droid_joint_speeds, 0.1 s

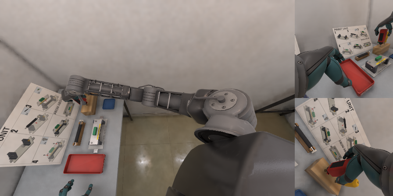R joints 45 14 -32 73 23 -66 -20, 720 -154 1004, 24 -29 -93, 78 63 0, 67, tips 15 6 124, 21 88 125, 4 89 125, -12 89 122. L joints -26 37 -12 137 3 -45 64, 413 181 963, 31 -45 -84, -94 -25 -22, 71, tips 15 -4 124, 21 -90 125, 4 -90 125, -12 -91 122. Torso joints 444. Camera 189 -59 1590, 21 -43 -88, -90 -44 0

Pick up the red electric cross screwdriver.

[0.00, 0.00, 0.00, 0.00, 0.00, 0.00, 0.00, 0.30, 0.000, 0.000, 0.000, 0.000, 0.000, 0.000, 0.000, 0.000, 0.000, 0.000, 0.000, 0.000, 0.00, 0.00, 0.00, 0.00, 0.00, 0.00, 0.00, 0.26, 0.000, 0.000, 0.000, 0.000, 0.000, 0.000, 0.000, 0.000, 0.000, 0.000, 0.000, 0.000, 0.000]
